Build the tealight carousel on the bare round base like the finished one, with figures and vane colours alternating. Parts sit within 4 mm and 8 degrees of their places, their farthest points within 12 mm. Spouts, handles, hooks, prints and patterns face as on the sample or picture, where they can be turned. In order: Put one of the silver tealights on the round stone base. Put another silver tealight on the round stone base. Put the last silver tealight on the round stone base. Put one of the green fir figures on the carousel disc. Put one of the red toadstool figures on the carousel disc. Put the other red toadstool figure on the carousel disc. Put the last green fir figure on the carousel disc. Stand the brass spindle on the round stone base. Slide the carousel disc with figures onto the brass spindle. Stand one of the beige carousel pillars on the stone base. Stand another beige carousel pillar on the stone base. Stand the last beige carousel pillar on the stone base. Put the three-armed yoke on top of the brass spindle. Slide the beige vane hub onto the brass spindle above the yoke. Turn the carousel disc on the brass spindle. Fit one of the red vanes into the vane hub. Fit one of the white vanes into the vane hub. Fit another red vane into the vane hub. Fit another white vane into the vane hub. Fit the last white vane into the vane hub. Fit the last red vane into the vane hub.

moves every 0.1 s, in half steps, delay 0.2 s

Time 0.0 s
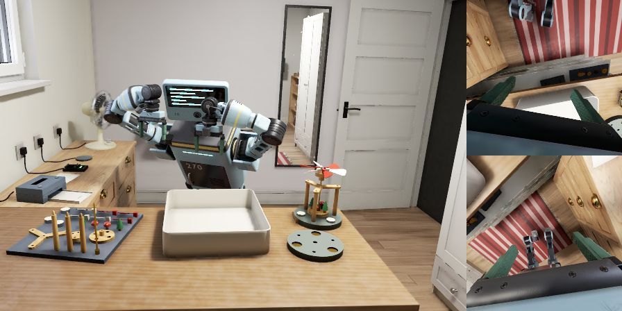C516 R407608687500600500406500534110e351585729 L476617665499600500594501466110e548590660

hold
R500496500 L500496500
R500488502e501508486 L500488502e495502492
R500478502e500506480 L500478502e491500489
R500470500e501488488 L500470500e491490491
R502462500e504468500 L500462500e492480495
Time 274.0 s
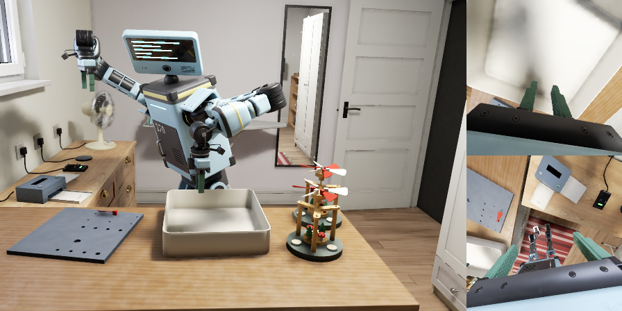C516 R339551676500600500443500582110e327532742 L469629575499600499530500405029e537545606

L383530531500518502500
L383532533500518500500
L381530533500516500500
L381530533500516500500
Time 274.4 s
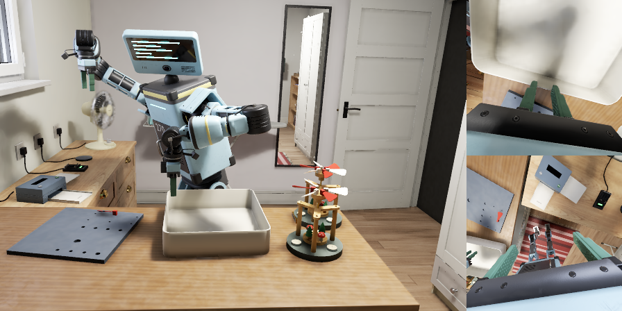C516 R339551676500600500443500582110e327531743 L444636582499600500517500402029e522563585

L381532533500516502500
L381530533500516502500e373588476
L381530535500518500500
L383530535500518500500
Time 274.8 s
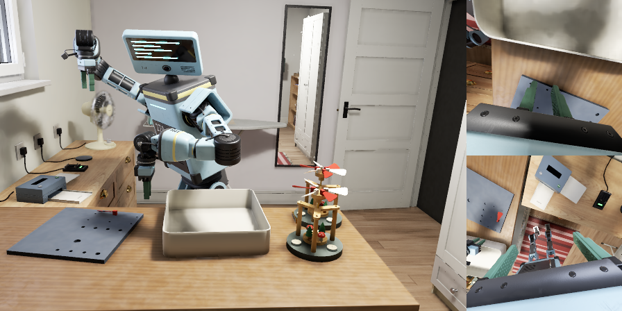C516 R339551676500600500443500582110e327531742 L418642589499600500506500400029e497588572

L389530533500516502500
L399530529500514502500
L426532522500512500500
L455530513
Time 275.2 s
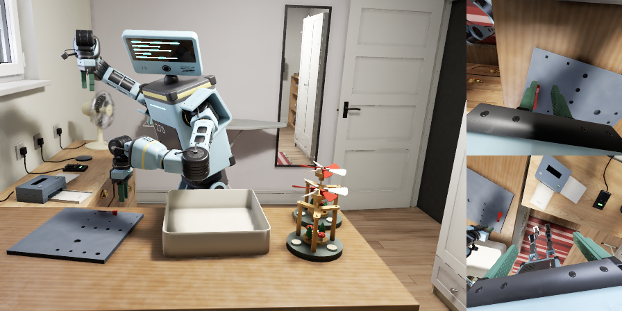C516 R339551676500600500443500582110e327532742 L393649596499600500493500400029e470602572

L481520506500502502500
hold
hold
hold
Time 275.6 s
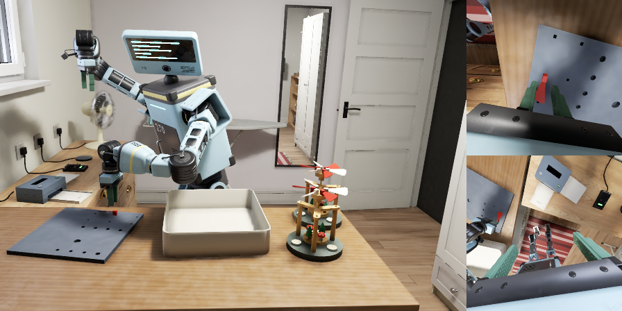C516 R339551676500600500443500582110e327532742 L385654599499600500489500401029e458607575

hold
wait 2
L500514500
L500528500
L500538500500502500500
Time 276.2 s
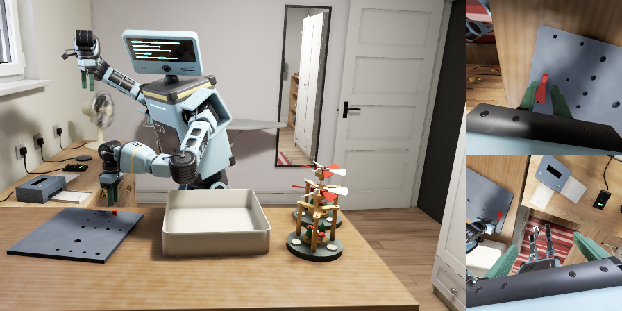C516 R339551676500600500443500582110e327532742 L385654599499600500489500401029e458607575

L500540500
L502536500
L502526500
L500514500
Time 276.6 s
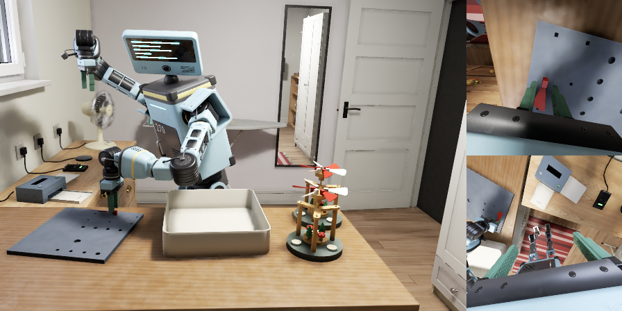C516 R339551676500600500443500582110e327532742 L385661599499600501488501401029e459610576

hold
hold
L500500500500500498471
hold
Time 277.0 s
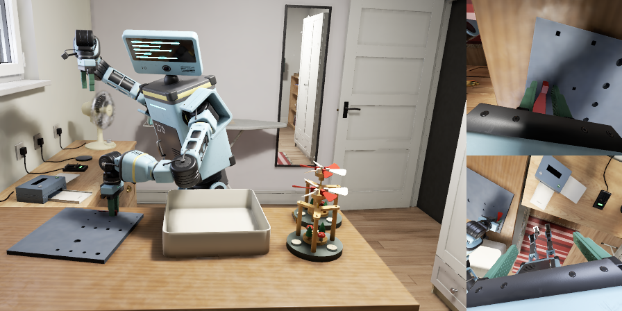C516 R339551676500600500443500582110e327532742 L385665599499600501488500401029e459611577

hold
hold
hold
hold
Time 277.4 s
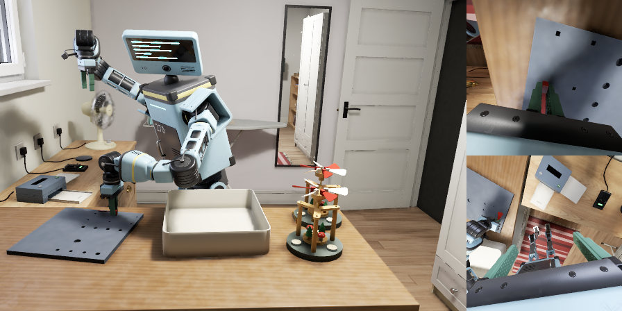C516 R339551676500600500443500582110e327532742 L385665599500600500488500401010e459611577

L500480498
L502458498
L506432497498496500500e502468486
L518424498498490500500e510464483
L543416491500474500500
L573416484502458500500
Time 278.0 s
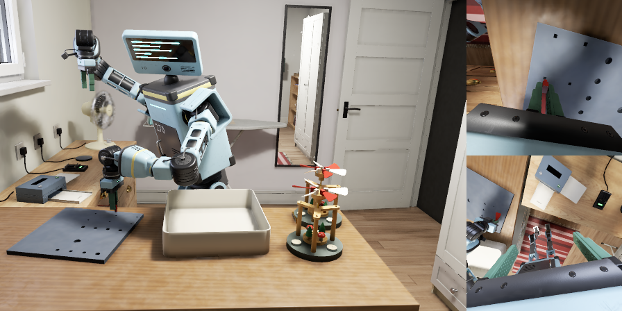C516 R339551676500600500443500582110e327531742 L385657598499600500489500401010e459608575

L594428477502444500500
L610446476502434500500
L620462475502430498500
L622472474500428498500
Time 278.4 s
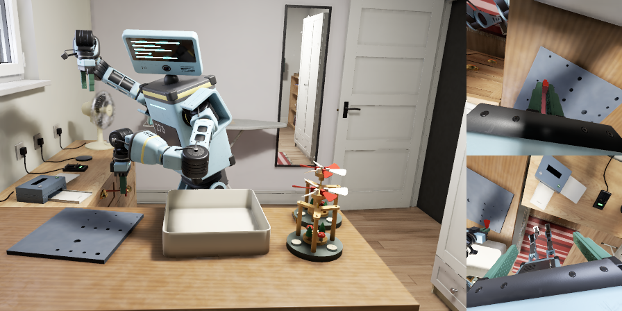C516 R339551676500600500443500582110e327532743 L399639595499600500518500402010e472599571

L622476474500426498500
L622476474500428500500
L620476475502430500500
L618476475502430500500e616370582
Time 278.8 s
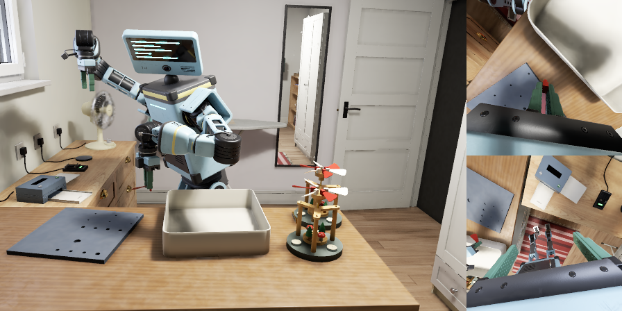C516 R339551676500600500443500582110e327532743 L425632590499600500566500425010e501584573

L618478475500430500500
L622476474500428500500
L624476474500428498500
L624476472500428498500e557430618
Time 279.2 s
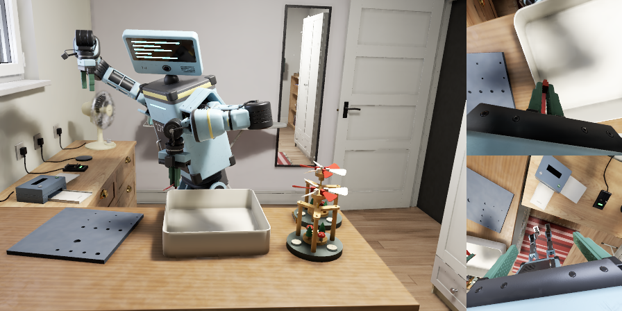C516 R339551676500600500443500582110e327532743 L451628584499600500595501469010e527556590

L622476472500428500500e545452614
L622476472500428500500e534462605
L624476474500428498500e522470592
L622476474500428498500e515478579
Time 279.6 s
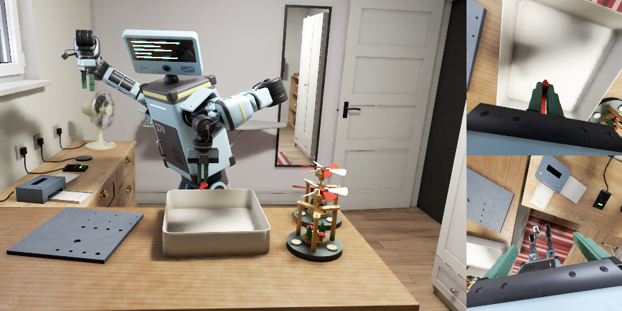C516 R339551676500600500443500582110e327532743 L478623578498600500597502524010e540540616

L622478474500428498500
L622476472500428500500
L622476472500428500500e521524542
L620476475500428498500e538570536
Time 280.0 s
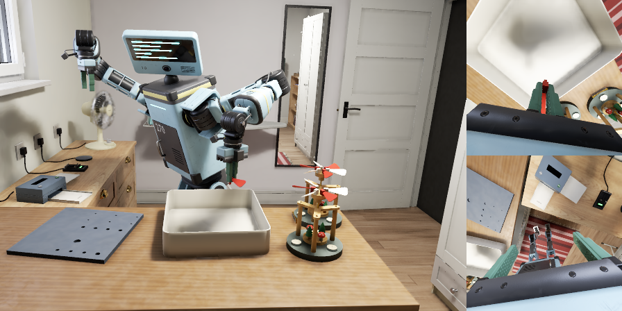C516 R339551676500600500443500582110e327532742 L504618573498600499571502571010e544535633

L622478474500428498500e533574524
L622478472500428498500e515540508
L620478473500430498500e501510494
L620476473500428498500e498498480
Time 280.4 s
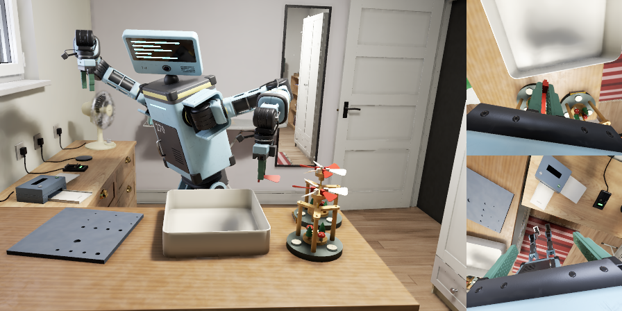C516 R339551676500600500443500582110e327532742 L531612567498600499523502597010e549545642

L620476473500428498500
L622478472500428498500
L616490473500432498500
L606504474500438498500
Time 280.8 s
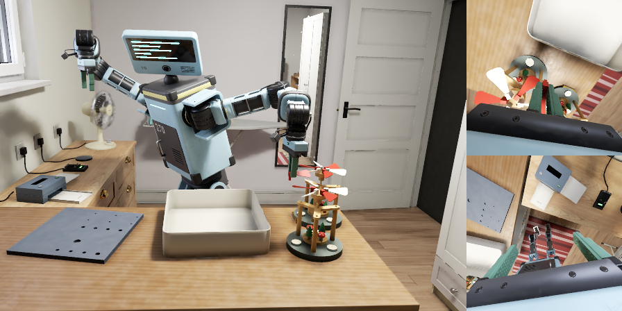C516 R339551676500600500443500582110e327531743 L557607562498600499469501595010e549546638

L574522480500454498500
L541536487500474498500
L515528492
L504510498
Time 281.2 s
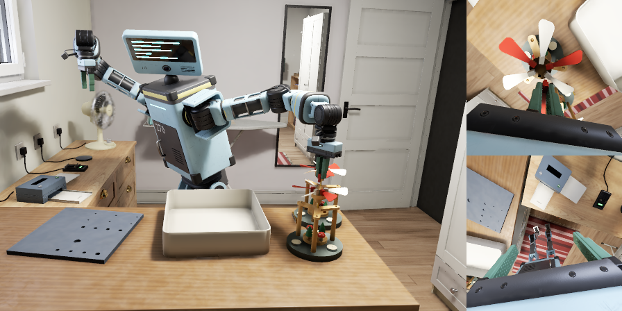C516 R339551676500600500443500582110e327532743 L580608557498600498430500572010e548549628

hold
hold
L500500498
hold
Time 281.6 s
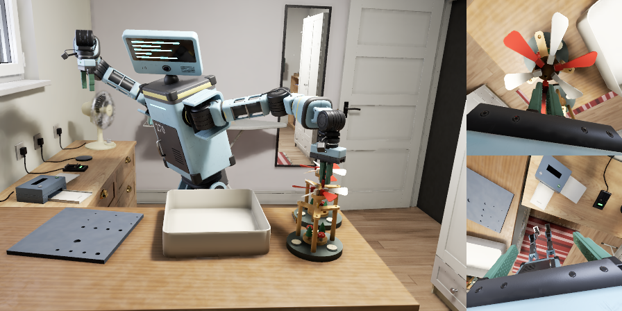C516 R339551676500600500443500582110e327532743 L582612556499600498427500569010e548551626

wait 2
L498502498
L496506496
L496508496502500500500
L498510498
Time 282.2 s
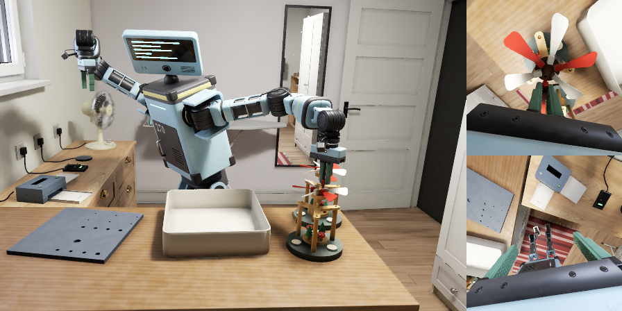C516 R339551676500600500443500582110e327532742 L582612556499600498428500569010e548552626

L500510498
L500510500
L500510500
L500510500
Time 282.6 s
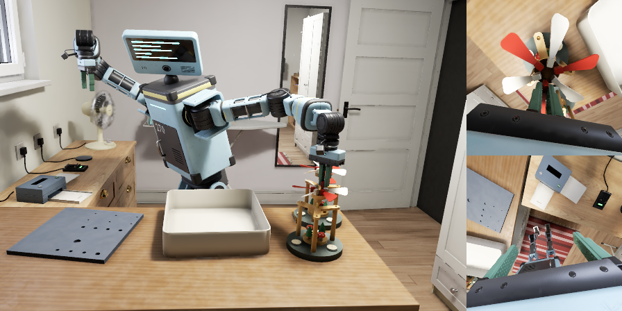C516 R339551676500600500443500582110e327532742 L581614555499600499428500569010e548552625

L500510500
L500512500
L500514500
L500514498
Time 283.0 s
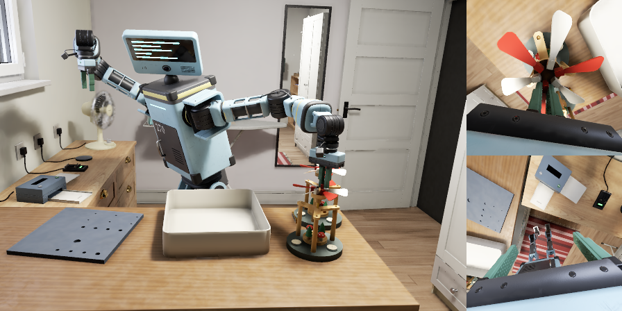C516 R339551676500600500443500582110e327532742 L581616555499600499428500569010e549553625

L500516498
L500518498
L500518498
L498520498
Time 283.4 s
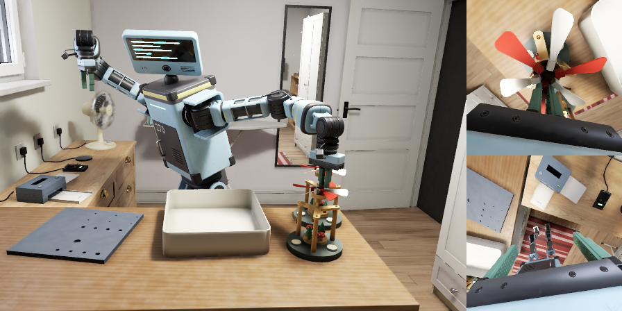C516 R338551676500600500443500582110e327532742 L581617556499600499427500569010e549554625

L498520498
hold
hold
L500510496
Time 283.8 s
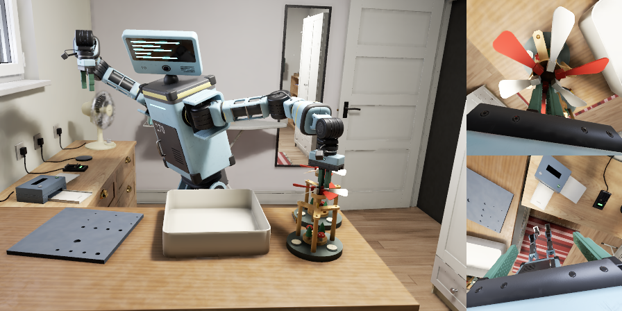C516 R338551676500600500443500582110e327532742 L581618556499600498427501569010e549555625

L500502496
L500500498
L500502500500500500510
L498502500500500500504
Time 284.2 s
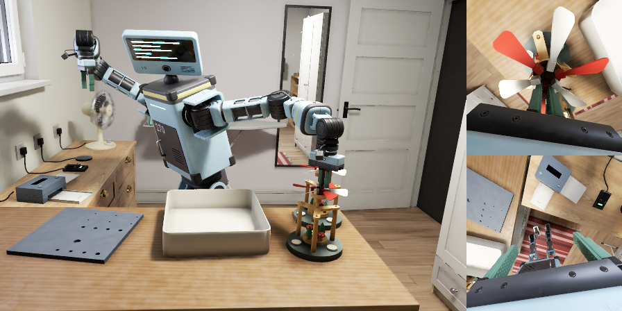C516 R339551676500600500443500582110e327532742 L581618555499600499427500569010e549554625

hold
hold
L502498500
L500490500
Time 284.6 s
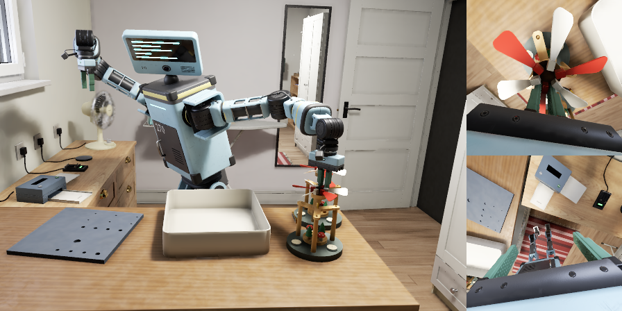C516 R339551676500600500443500582110e327532742 L581618555499600499428500569014e549554625

L500480500
L500472500
L500468500498498502500
L504458498496488502500
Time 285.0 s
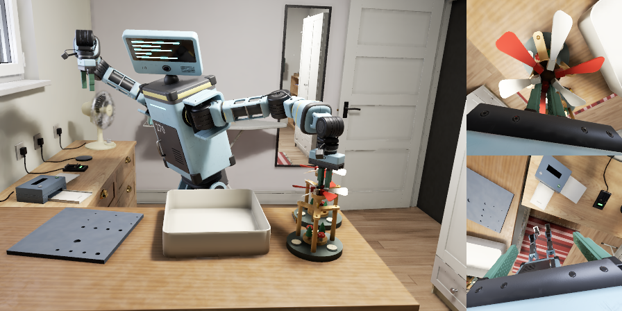C516 R339551676500600500443500582110e327532742 L581616555499600499428500569014e549553625

L508448495494476505500
L511450489491464507500
L514460484487452510540
L516472484485448508540
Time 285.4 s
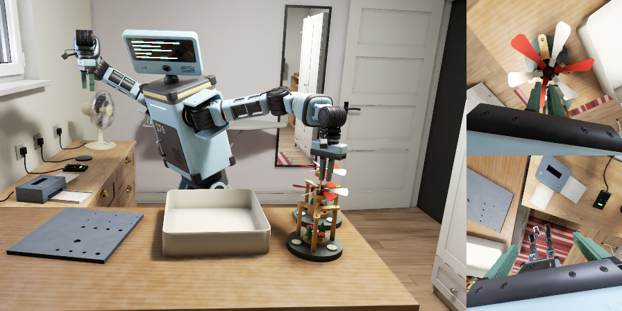C516 R339551676500600500443500582110e327532742 L582607555497600496422500562014e548550625

L517480486485452506540
L515486488487460506540
L511490491488470503540
L506494495494482501500
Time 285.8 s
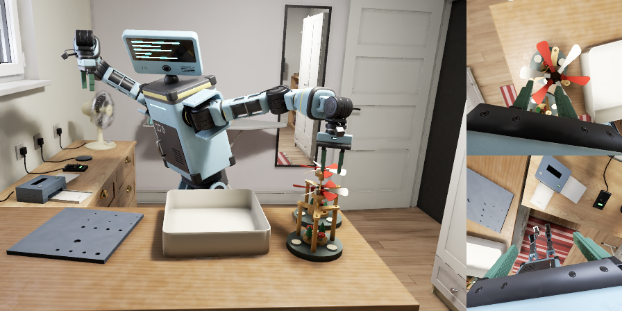C516 R339551676500600500443500582110e327532742 L585600552494599484405499530050e548549626

L502498498
hold
hold
hold
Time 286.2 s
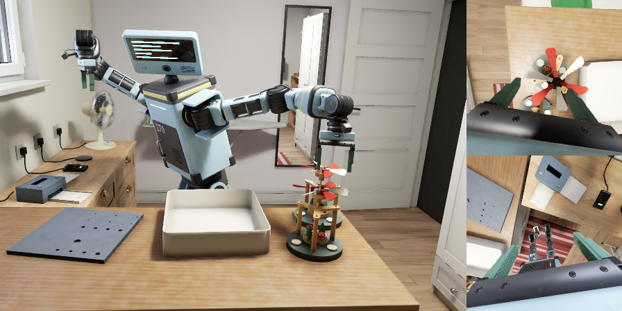C516 R339551676500600500443500582110e327532742 L587598550495598479401498515090e548549627

hold
hold
hold
hold
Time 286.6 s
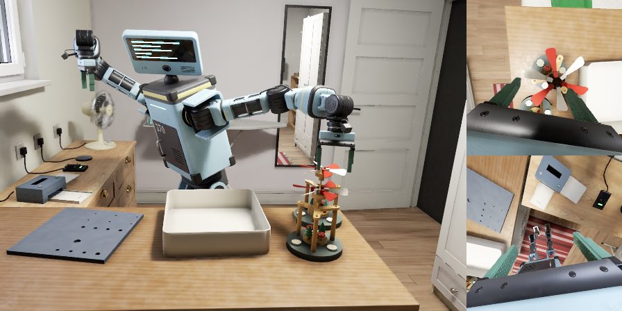C516 R339551676500600500443500582110e327532742 L587599550495598479401499516090e548549627

hold
hold
hold
hold
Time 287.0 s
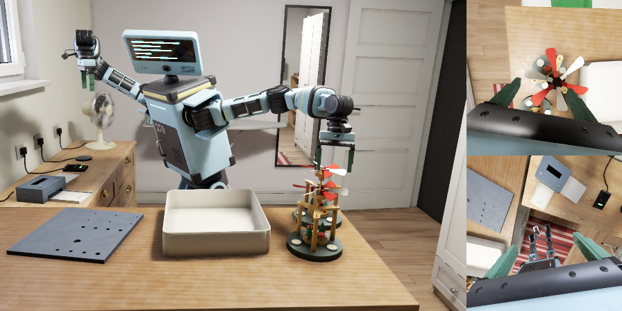C516 R339551676500600500443500582110e327532742 L587599550495598479401499516090e548549627

done
